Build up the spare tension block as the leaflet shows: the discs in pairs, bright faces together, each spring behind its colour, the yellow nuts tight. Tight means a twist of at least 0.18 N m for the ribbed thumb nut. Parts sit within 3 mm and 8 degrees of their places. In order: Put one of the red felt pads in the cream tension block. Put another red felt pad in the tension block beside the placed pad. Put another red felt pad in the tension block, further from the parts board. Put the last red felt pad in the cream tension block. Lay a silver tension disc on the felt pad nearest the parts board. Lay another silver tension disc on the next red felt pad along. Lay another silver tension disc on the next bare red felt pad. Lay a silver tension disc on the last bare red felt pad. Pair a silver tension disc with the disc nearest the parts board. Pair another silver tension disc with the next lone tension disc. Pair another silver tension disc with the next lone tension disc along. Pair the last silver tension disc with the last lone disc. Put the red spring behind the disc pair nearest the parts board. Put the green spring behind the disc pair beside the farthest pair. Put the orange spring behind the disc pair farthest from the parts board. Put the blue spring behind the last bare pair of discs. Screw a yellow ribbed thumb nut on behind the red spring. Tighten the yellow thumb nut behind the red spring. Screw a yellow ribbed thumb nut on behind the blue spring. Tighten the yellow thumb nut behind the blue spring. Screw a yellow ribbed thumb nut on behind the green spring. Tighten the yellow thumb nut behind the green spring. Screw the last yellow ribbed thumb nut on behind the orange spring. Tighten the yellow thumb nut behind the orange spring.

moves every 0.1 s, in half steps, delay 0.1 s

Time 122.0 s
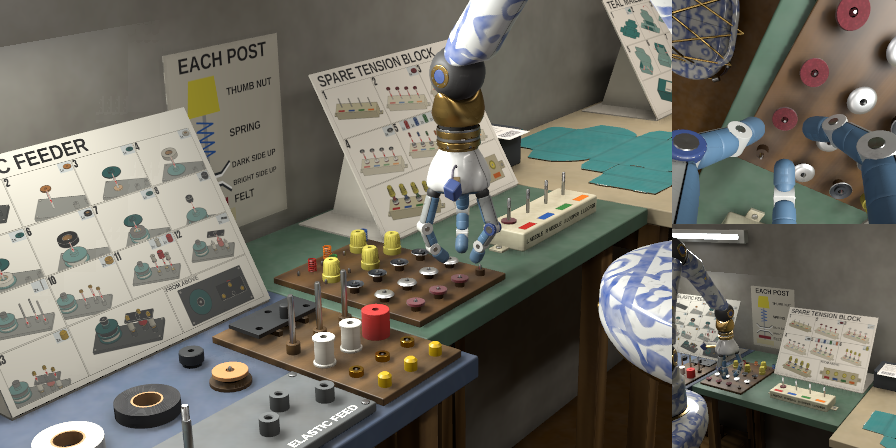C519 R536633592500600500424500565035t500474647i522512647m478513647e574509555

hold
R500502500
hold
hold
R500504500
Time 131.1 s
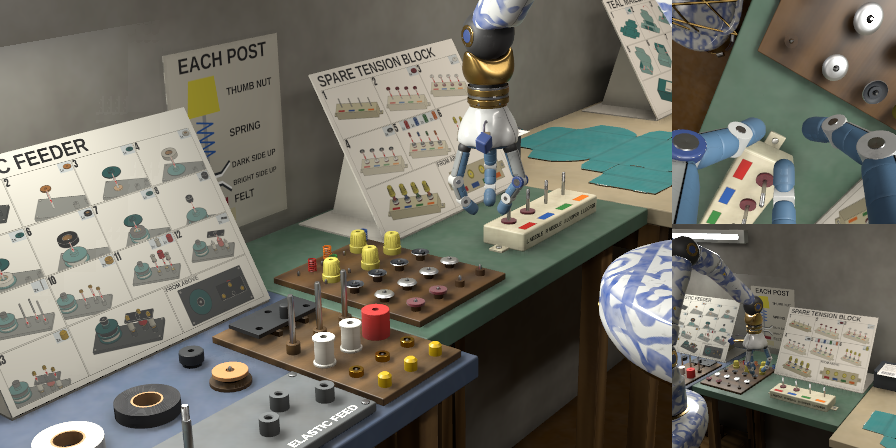C519 R547624614500600500424500565034t500475646i522512647m478513647e579507561

R446508407
R448508412
R451510418
R456514427
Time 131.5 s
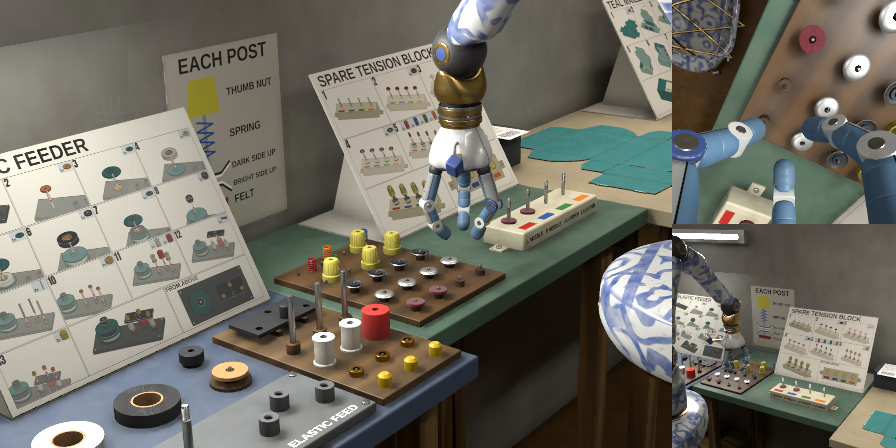C519 R536626597500600500424500565034t500475646i522512647m478513647e577506554

R464516442
R476524461
R488530479
R495526491
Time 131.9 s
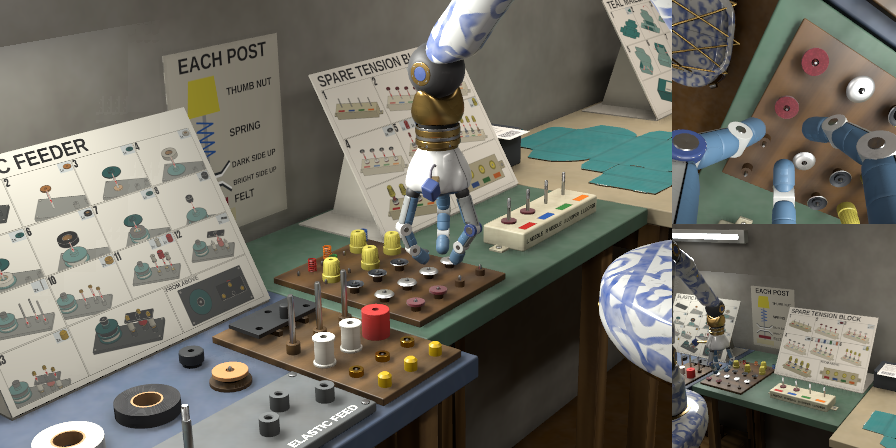C519 R528631583500600500424500565034t500475646i522512647m478513647e572509549

R500520498
hold
R500502500
hold
